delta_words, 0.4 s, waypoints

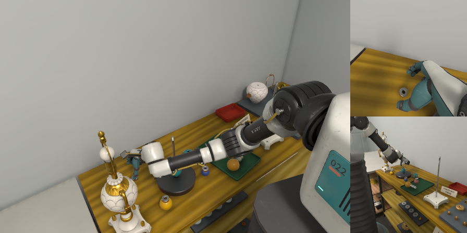R -235 783 714, -34 94 -8, -36 -5 93, 74, tips 15 2 124, 24 91 125, 7 91 125, -10 40 66, -22 39 60. Base. Camera 855, -3 58 82, 100 6 0

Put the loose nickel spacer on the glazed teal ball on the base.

R down 15 away 2 tipaway 1 open 1t500500500i500501500m500500500r500500500l500500500 B500500500
